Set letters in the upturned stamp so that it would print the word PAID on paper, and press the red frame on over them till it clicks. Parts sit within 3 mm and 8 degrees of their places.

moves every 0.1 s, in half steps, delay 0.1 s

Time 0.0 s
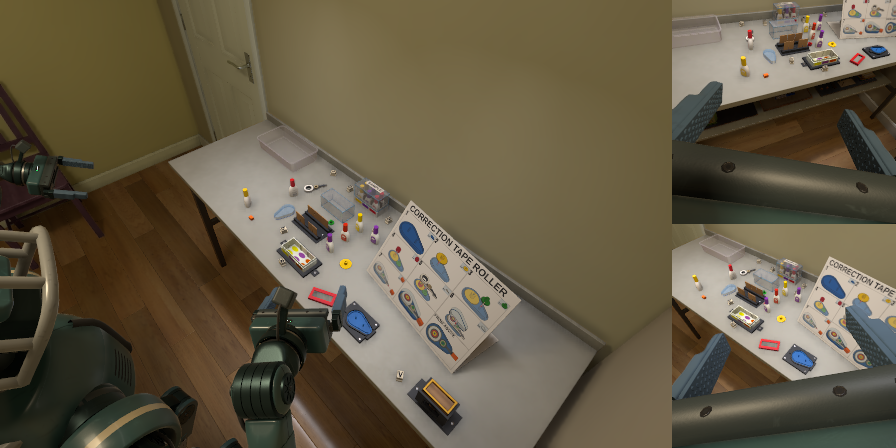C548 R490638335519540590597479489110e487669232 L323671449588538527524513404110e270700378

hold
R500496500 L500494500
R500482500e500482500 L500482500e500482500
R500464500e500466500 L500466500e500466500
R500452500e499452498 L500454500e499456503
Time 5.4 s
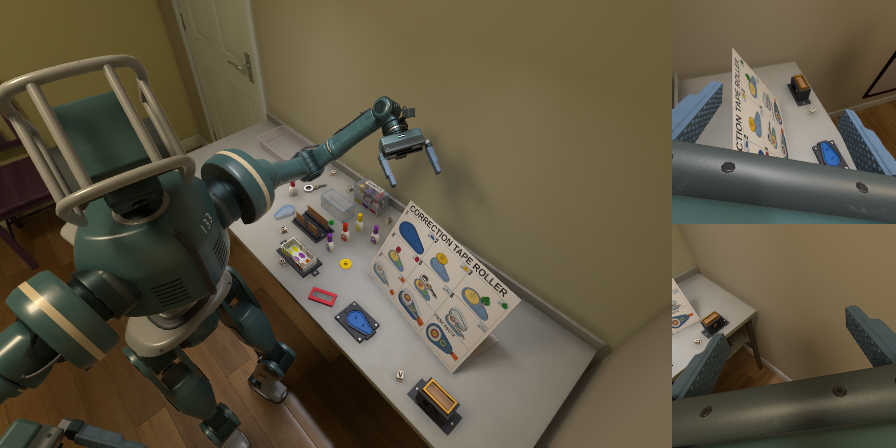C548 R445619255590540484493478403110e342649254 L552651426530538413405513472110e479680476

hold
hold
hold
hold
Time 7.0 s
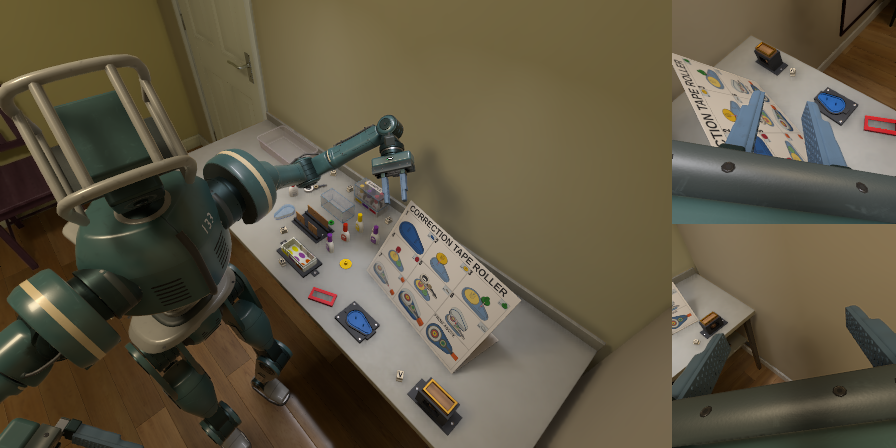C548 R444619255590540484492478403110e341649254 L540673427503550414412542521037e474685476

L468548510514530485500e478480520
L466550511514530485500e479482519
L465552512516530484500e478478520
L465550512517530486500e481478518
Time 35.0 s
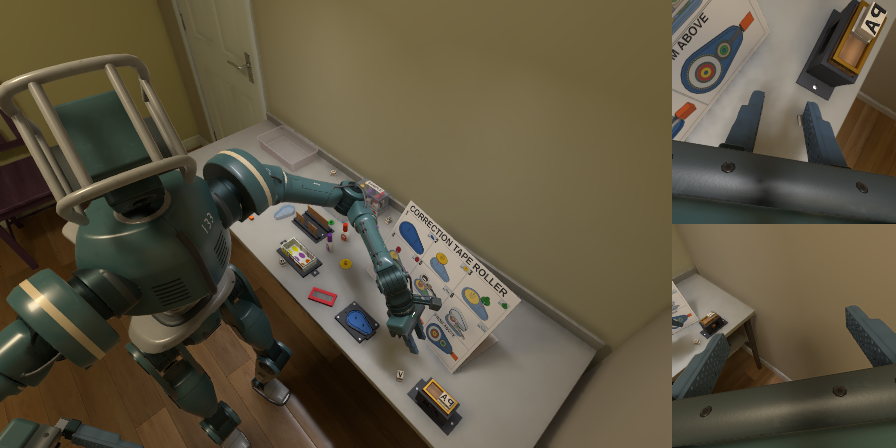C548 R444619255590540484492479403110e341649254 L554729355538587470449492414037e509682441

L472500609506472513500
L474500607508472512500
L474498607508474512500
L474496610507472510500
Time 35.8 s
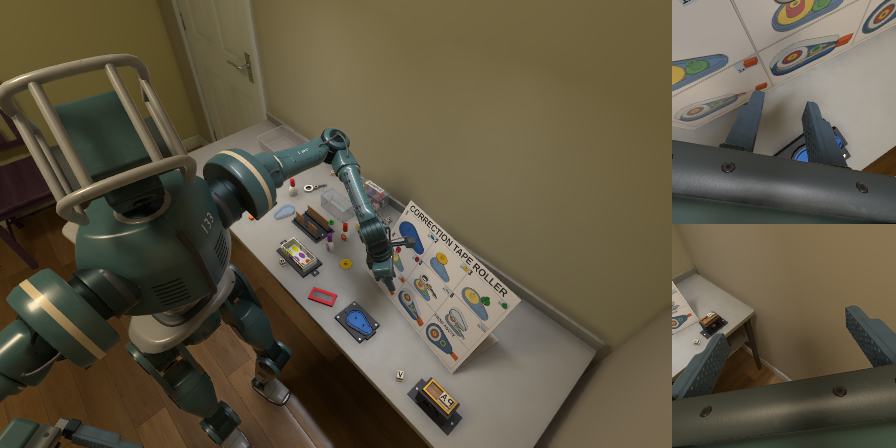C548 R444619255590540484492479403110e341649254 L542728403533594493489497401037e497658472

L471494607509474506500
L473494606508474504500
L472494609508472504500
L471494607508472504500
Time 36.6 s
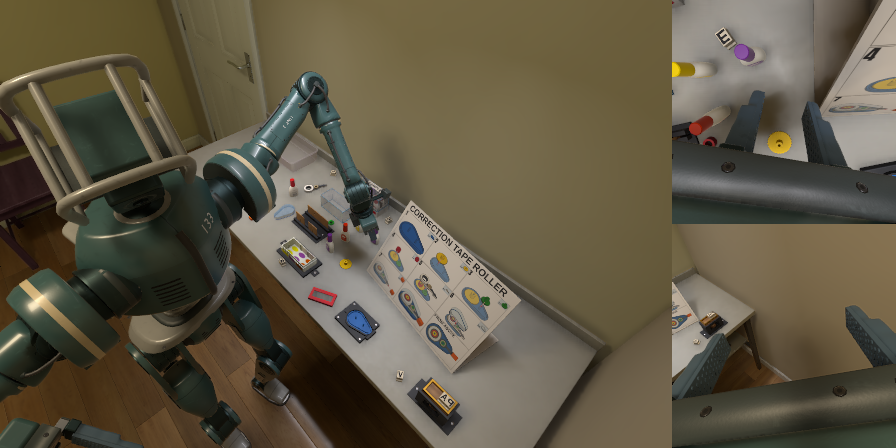C548 R444619255590540484492478403110e341649254 L529726449526595516530508405037e482620480

L469494604509474499500
L469496604506474498500
L469498606506474498500
L469498604507474495500
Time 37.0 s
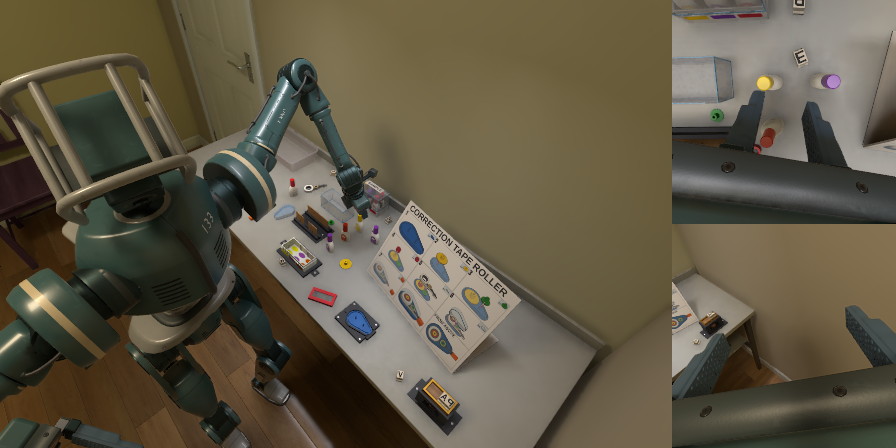C548 R444619255590540484492478403110e341649254 L522725472523594526548512413037e475611479

L469500604507474495500
L469502604507474495500e482496505
L469504604505474494500e481502508
L469506604504472492500e487506509
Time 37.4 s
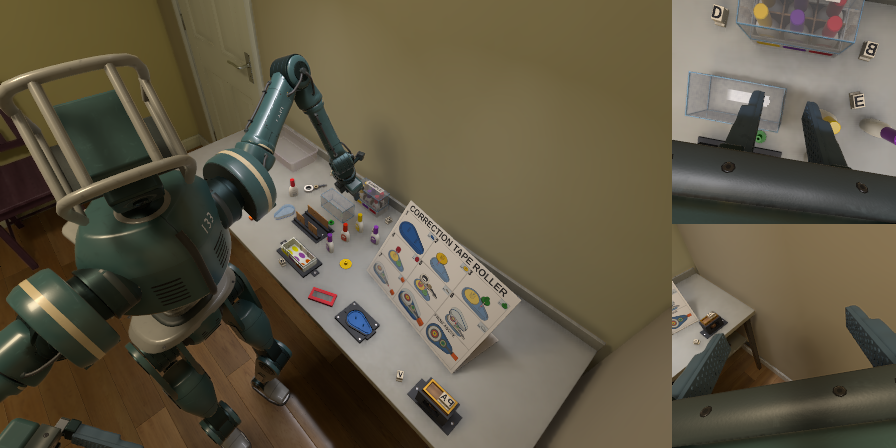C548 R444619255590540484492479403110e341649254 L515725495521592534565513425037e471607479

L469508604504472492500e492512510
L470512601503474493500e498518511
L471516600503474493500
L471520602503474491500
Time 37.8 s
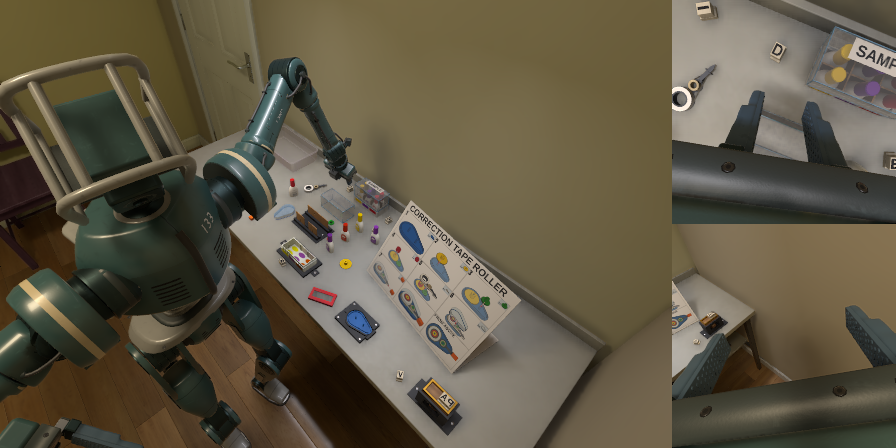C548 R444619255590540484492479403110e341649254 L508727518518590540580511440037e469610481

L472524601503474491500
L473528599500474490500
L475532597500474490500
L477532593500474490500
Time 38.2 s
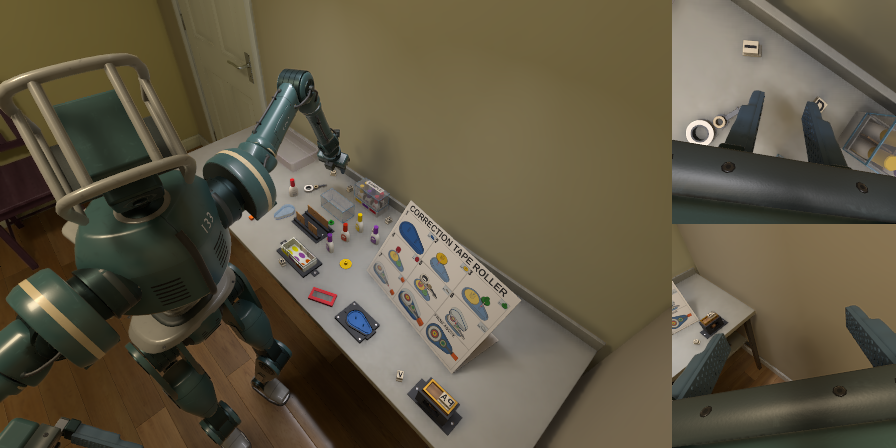C548 R444619255590540484492479403110e341649254 L502733540516588544591505458037e473618483

L479534582500482493500
L483534567499492496500
L491530543
L496524522
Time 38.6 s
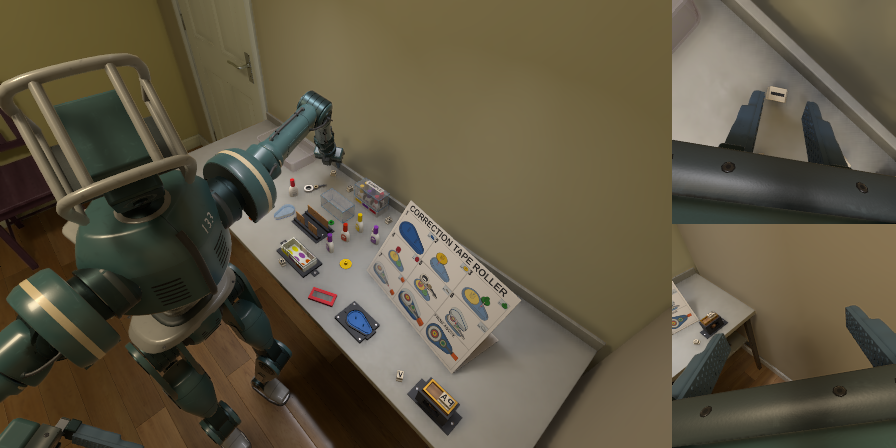C548 R444619255590540484492479403110e341649254 L497741557515588545595500468037e485635482

L500514510
hold
L498500501
hold
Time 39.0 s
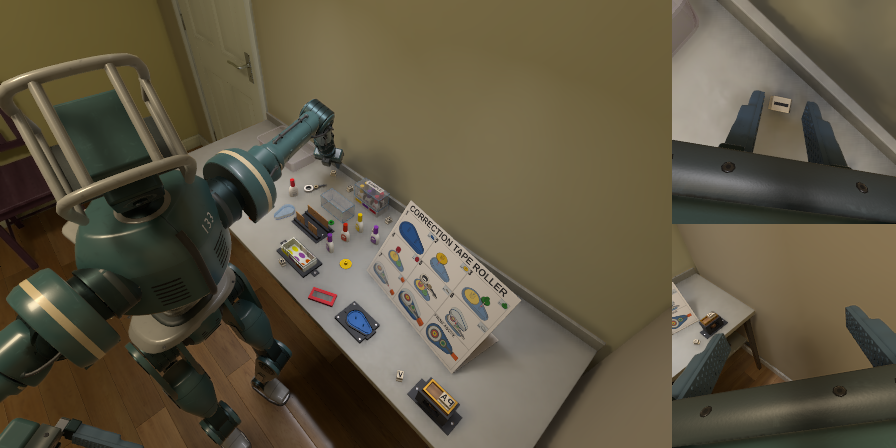C548 R444619255590540484492479403110e341649254 L497744559515588545595500468037e486641482

L500502500
L500514500
L499526498503500501500
L501532497
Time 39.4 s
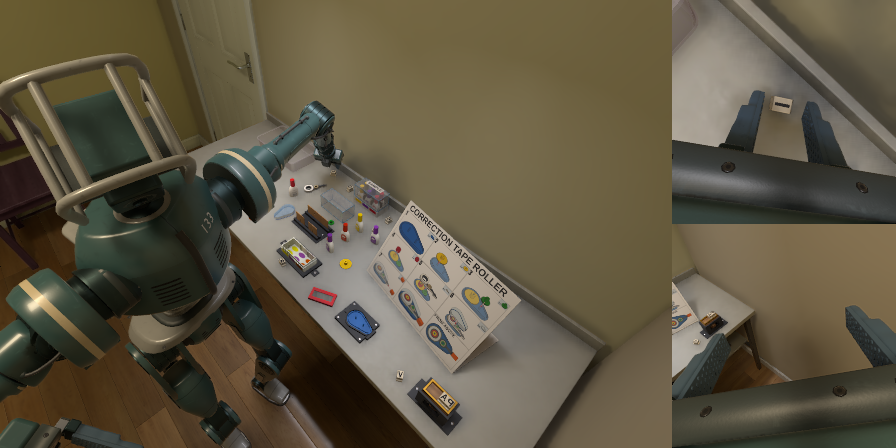C548 R444619255590540484492478403110e341649254 L497746559515588546595500468037e486642482

L502532499
L500526500
L498516501
L498506501
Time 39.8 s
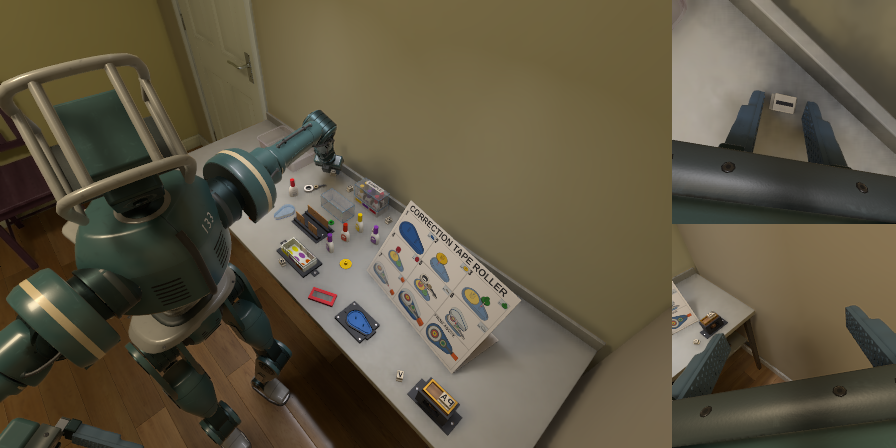C548 R444619255590540484492478403110e341649254 L497751558515587546595500468037e487649481

hold
L500500500
hold
L500500500500500500477
hold
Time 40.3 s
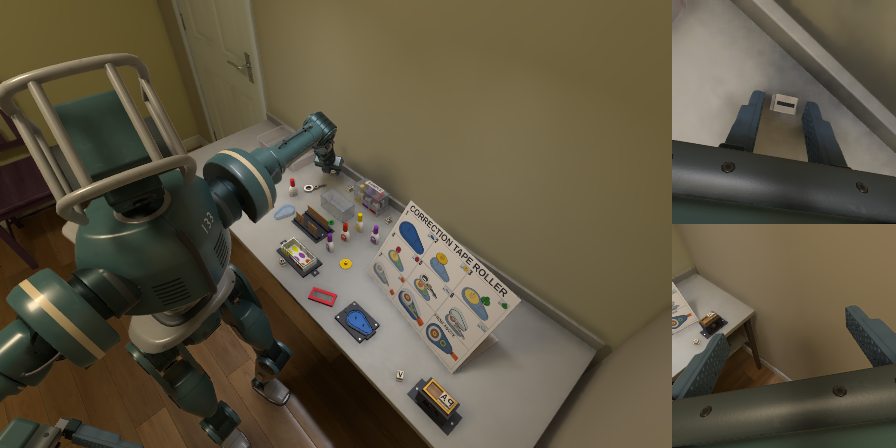C548 R444619255590540484492478403110e341649254 L497752559515587547595500468037e488650481

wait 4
L500500500500500500493
hold
hold
L500500500500500500504
hold
hold
L503484493
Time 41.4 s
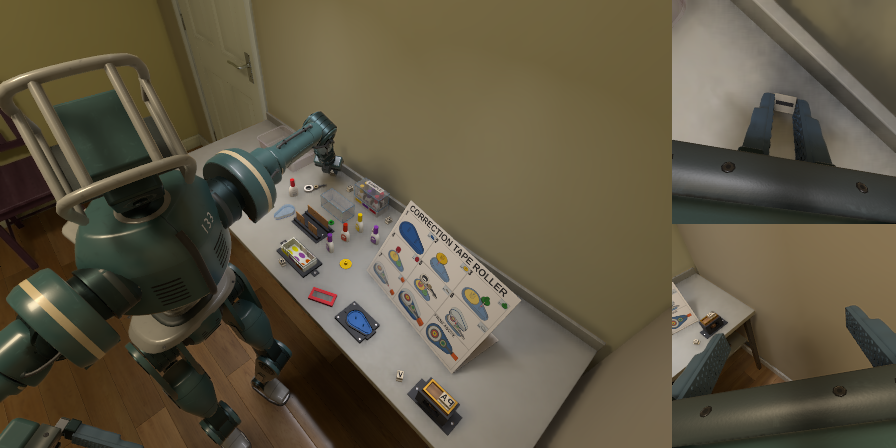C548 R444619255590540484492478403110e341649254 L497752558515587547595500468019e488650481

L507464485
L516450467
L525446449
L526454443
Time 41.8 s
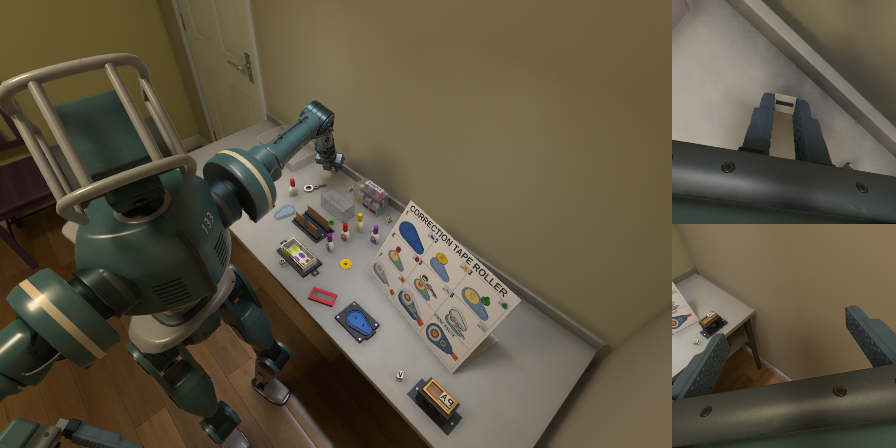C548 R444619255590540484492478403110e341649254 L498746555515587547595501468019e486639482

L522466444e436438520
L518472444e430450519
L520470433e442458511
L527466416500502500500e452460504
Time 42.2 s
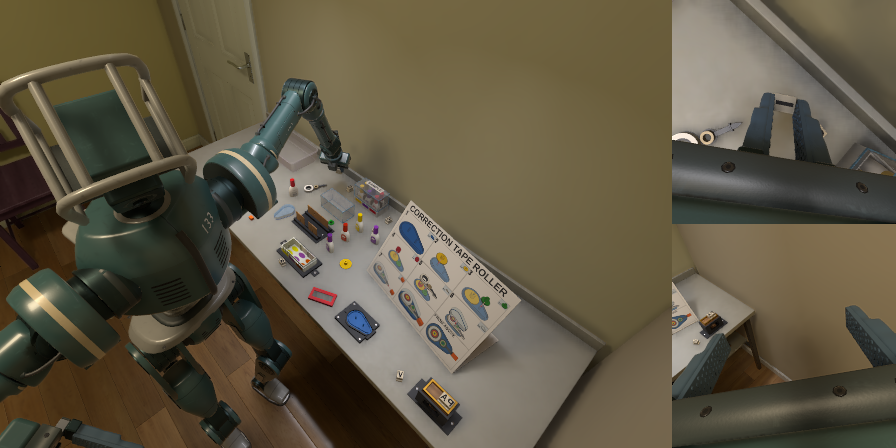C548 R444619255590540484492478403110e341649254 L503737544515587547595501468019e473624485

L530468402503510501500e456468503
L528472399507522500500e461478503
L528478399510530500500e472486502
L527482394509532503500e482494502
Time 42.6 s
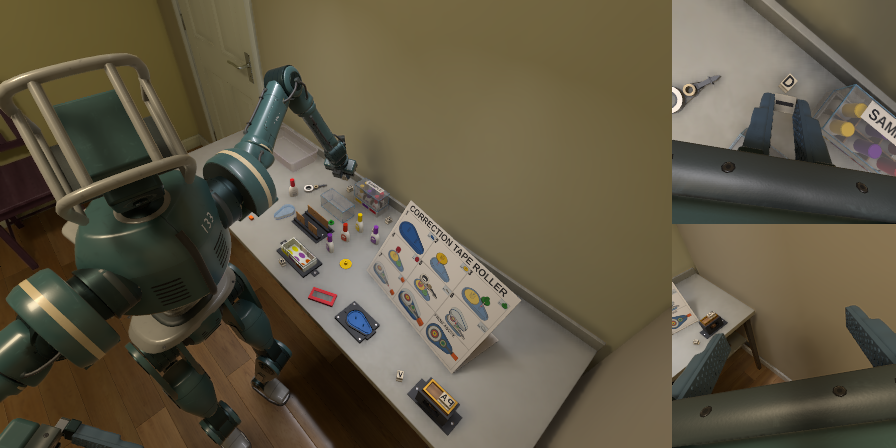C548 R444619255590540484492478403110e341649254 L510729523519586548592502460019e463617486

L524486394508532504500
L522490390507532503500
L522492390507530503500
L522494390508530504500
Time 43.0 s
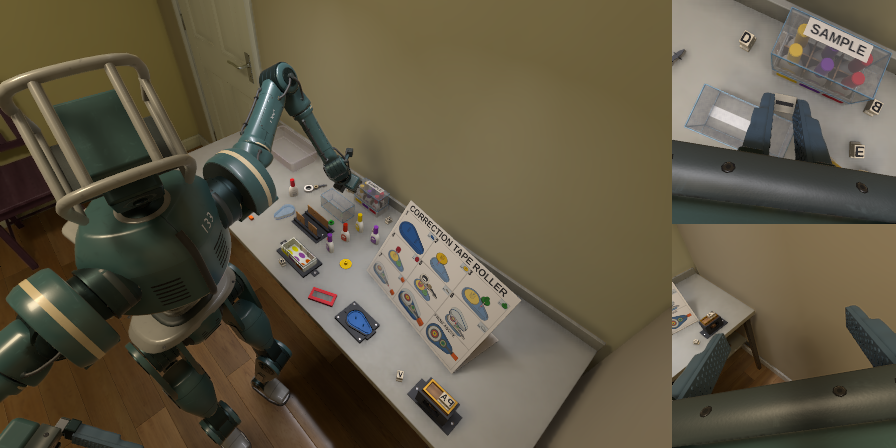C548 R444619255590540484492478403110e341649254 L515726499529583548579507439019e462616486

L520496392506532505500e529524500
L519498390506532505500e533532502
L521500389505532507500
L522500388503532505500
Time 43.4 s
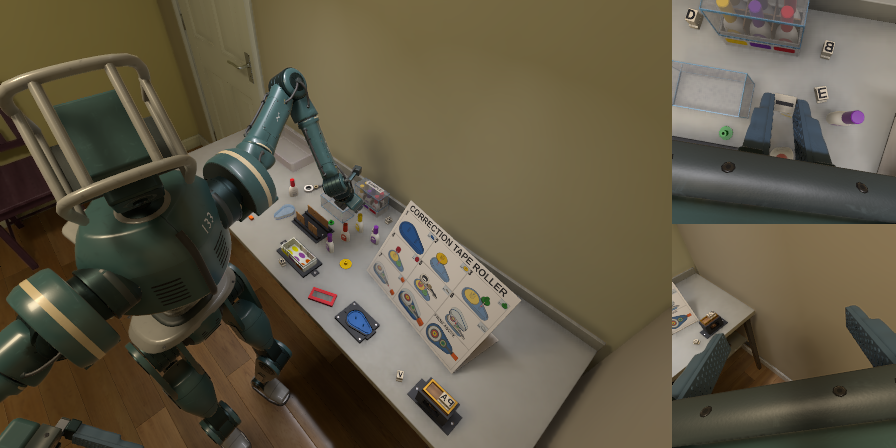C548 R444619255590540484492479403110e341649254 L520724475537581545563513423019e468621486

L521500389503532505500
L521502389502530506500
L524502389502530506500
L524502389502532506500
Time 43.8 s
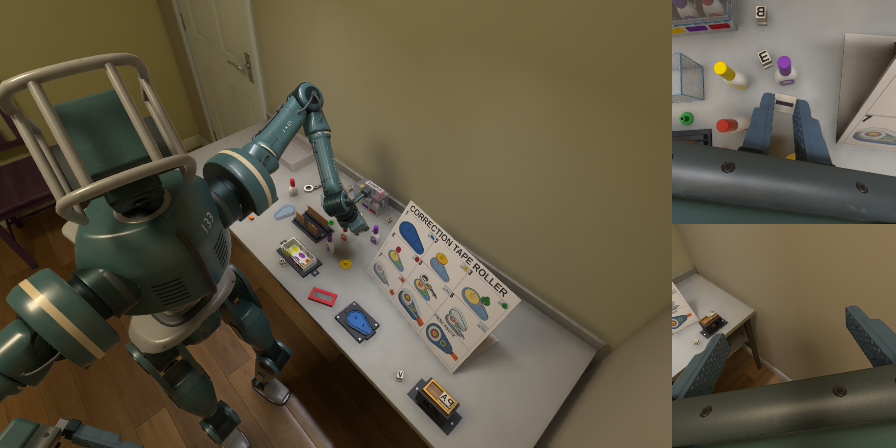C548 R444619255590540484492478403110e341649254 L525724450544582537542518411019e480632484

L525502388500532507500
L526500390500530507500
L527500387499532506500
L529502390497532507500
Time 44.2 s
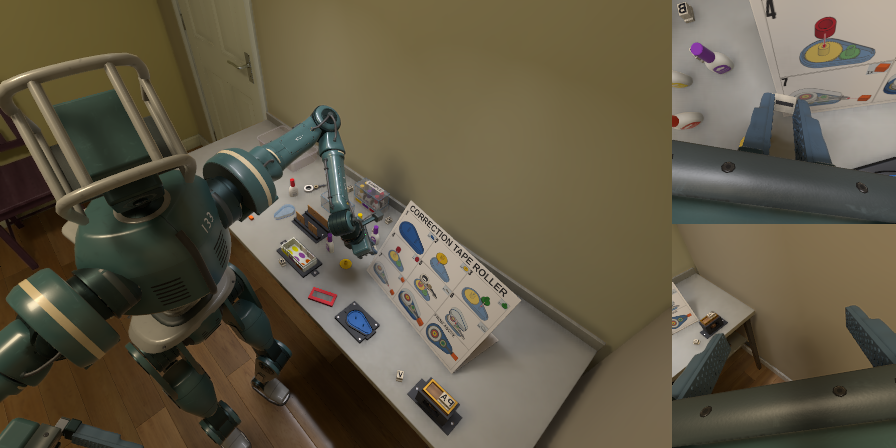C548 R444619255590540484492478403110e341649254 L530724429547584528522520404019e492647478

L529502390497532507500
L531502389496532505500
L532502391496530505500e544538441
L531500389495532506500e541532436
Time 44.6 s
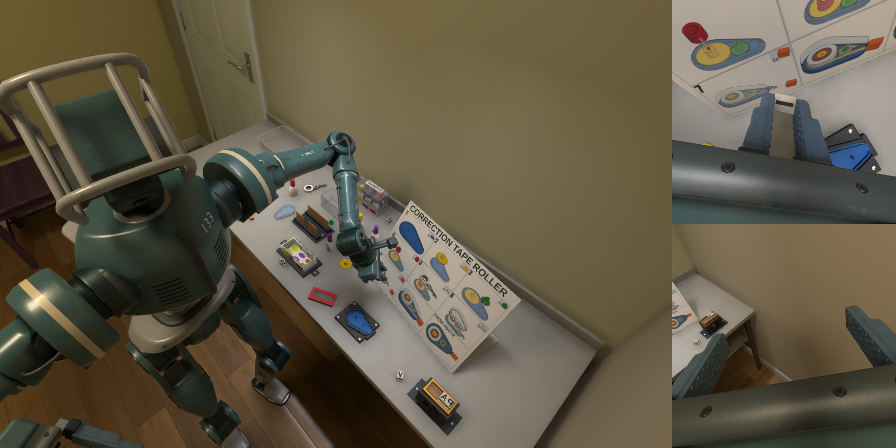C548 R444619255590540484492478403110e341649254 L537725401548587514494519402019e503660466

L532500391493532505500
L534500390493532505500
L534500390493532505500
L534500390492532503500
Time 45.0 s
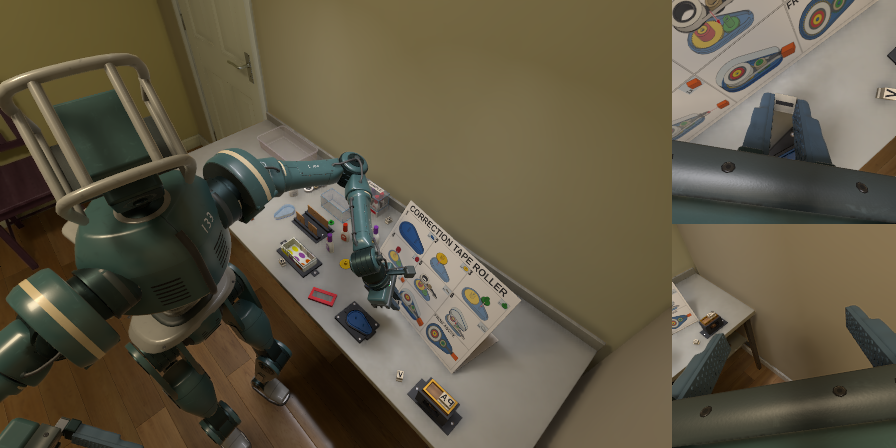C548 R444619255590540484492478403110e341649254 L544725377546589500470515406019e511667452

L535498391489532502500
L535498391489532502500
L535500391489532502500
L537500392489532502500e515500427
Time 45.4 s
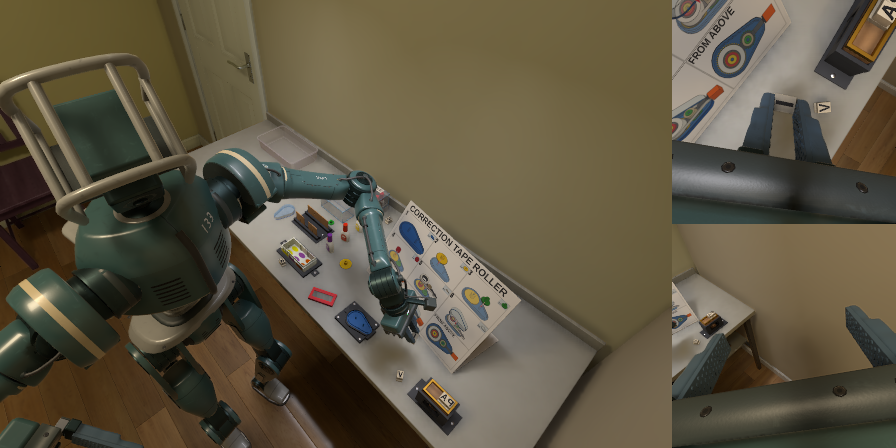C548 R444619255590540484492478403110e341649254 L552724353541590483448508415019e516671436

L534502401490528500500e513494430
L530502416490524500500
L522506436493520500500
L516510460494514499500
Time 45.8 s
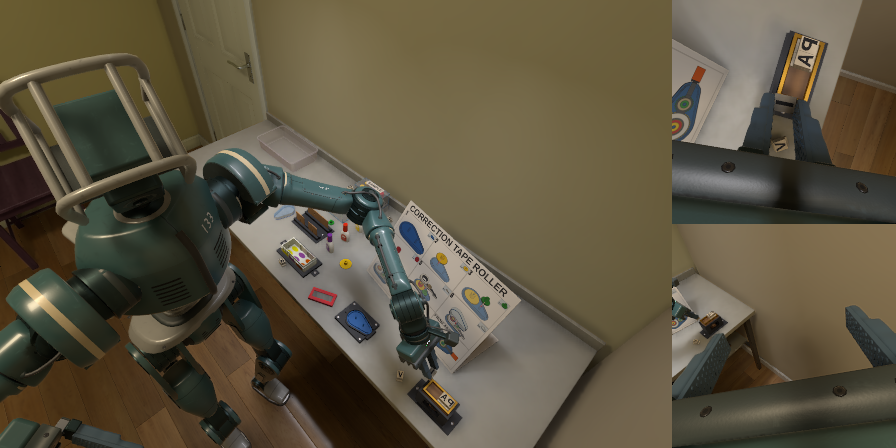C548 R444619255590540484492478403110e341649254 L560725331535588469430502428019e519671420

L510510479496508501500
L503506493
hold
hold
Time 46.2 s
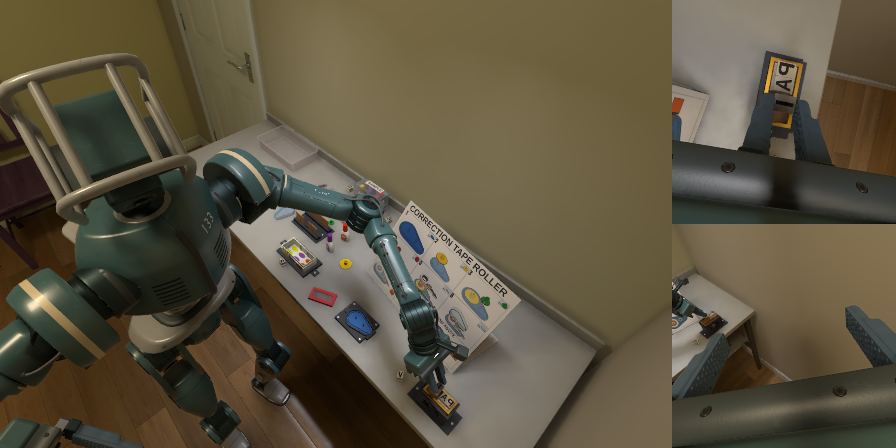C548 R444619255590540484492478403110e341649254 L562726325532587464425500434019e519672415

L501500502
hold
L500502500
L502510499501500497500
L504520499
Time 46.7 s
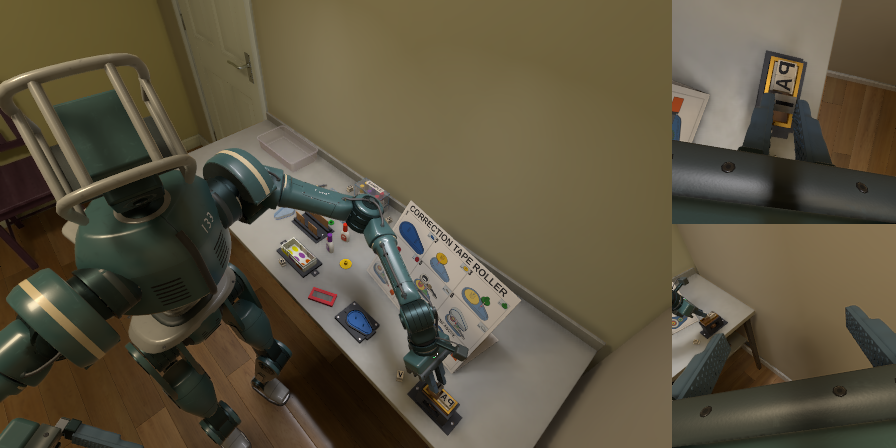C548 R444619255590540484492478403110e341649254 L562727325533587464425500433019e519672415

L506524498499498498500
L505520497
L502518496500500500500
L501516497
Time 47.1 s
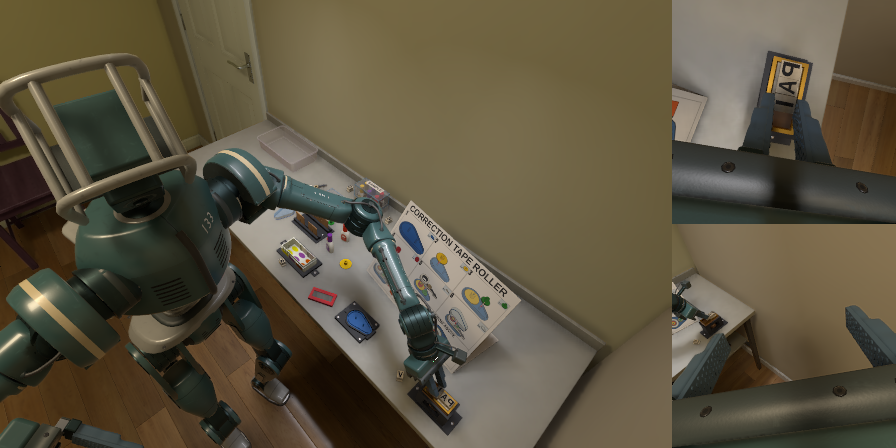C548 R444619255590540484492478403110e341649254 L563731325534587464426501433019e518674414

L502514499
L503510501
hold
hold
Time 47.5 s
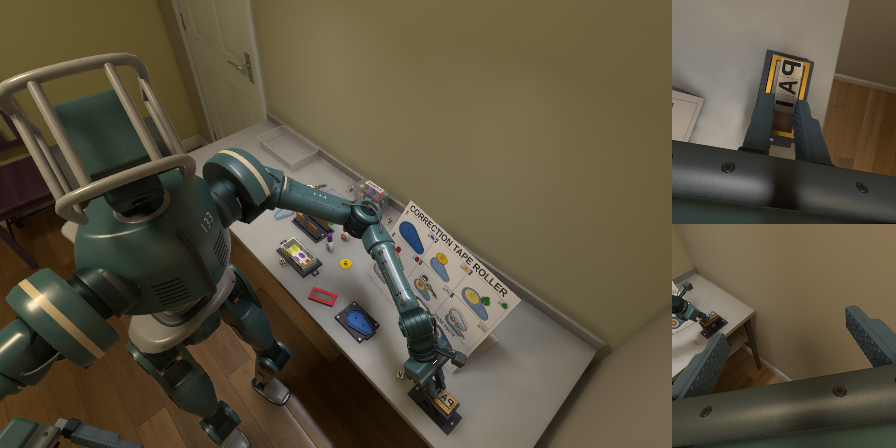C548 R444619255590540484492478403110e341649254 L563733325534587464426501433019e517675413

L502502499
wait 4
L500500500
hold
hold
hold
L502500499500500500510
L502500499500500500509
hold
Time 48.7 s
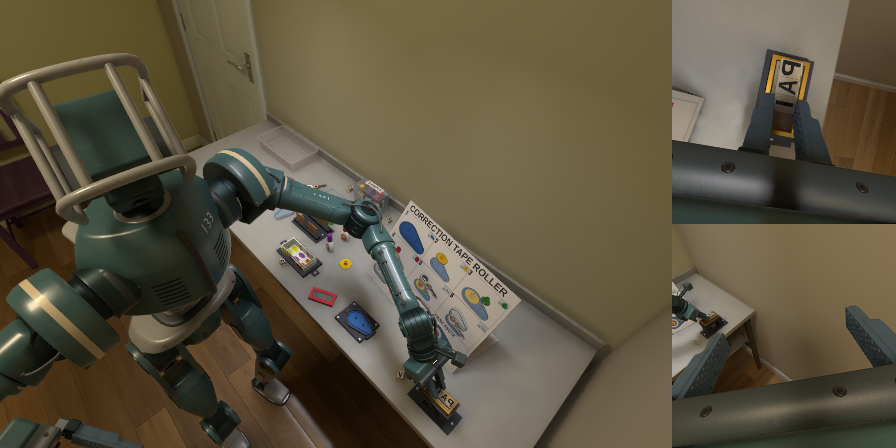C548 R444619255590540484492478403110e341649254 L563733324534587464426501433019e517675413

hold
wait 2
L495490511500500500509
L493480525
L485478549502500496500
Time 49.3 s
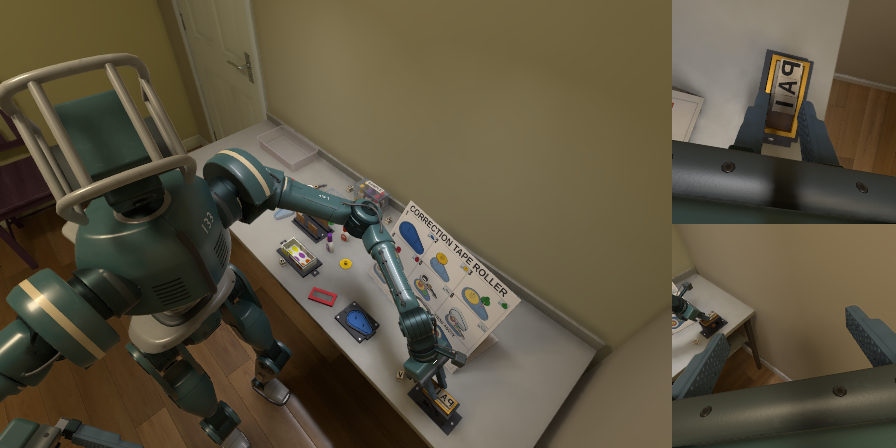C548 R444619255590540484492479403110e341649254 L563733325534587464426501433029e518674414

L475484570507500493500
L471492588510502490500
L467498597510502490500
L465504601509500492500
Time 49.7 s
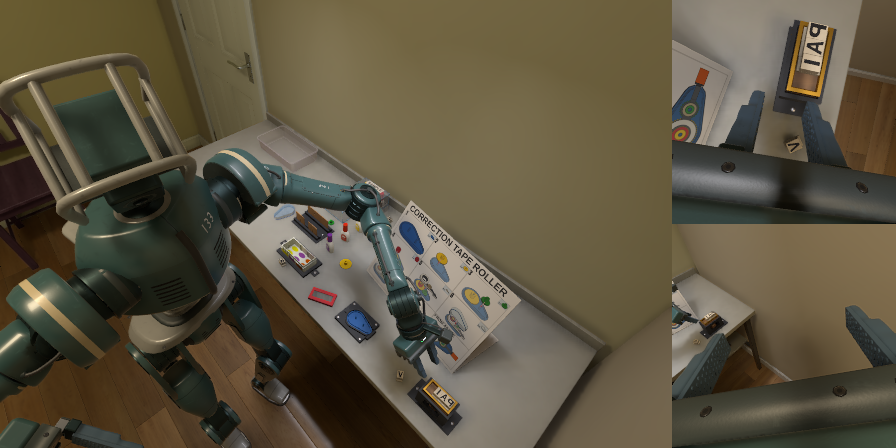C548 R444619255590540484492479403110e341649254 L558729339538587468426508434037e517672429

L465504601509500492500
L466506603510500493500
L466506603509500496500
L467504600509500496500
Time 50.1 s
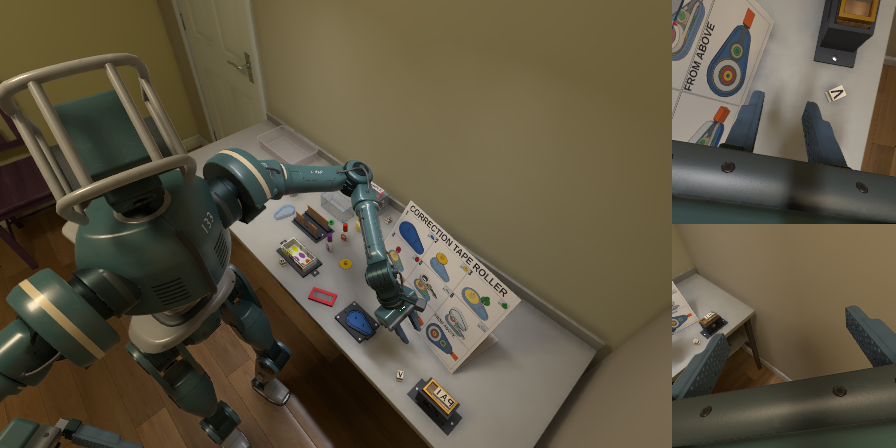C548 R444619255590540484492479403110e341649254 L550729362544586474426517435037e512667449

L468504602509500496500
L468504602508500497500
L468502602508500497500
L470502601509500499500
